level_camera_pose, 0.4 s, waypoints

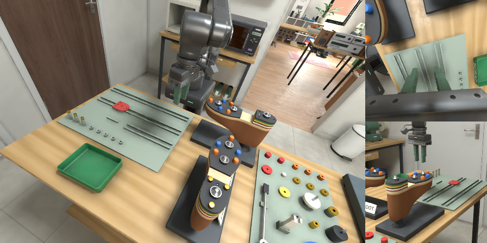R 42 326 486, -2 100 1, -56 0 -83, 34. Base. Camera 541, 10 66 74, 99 -15 0
R510581372498600501444500417034 B500500500

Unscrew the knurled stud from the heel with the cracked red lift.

R548574368499600500440500420034
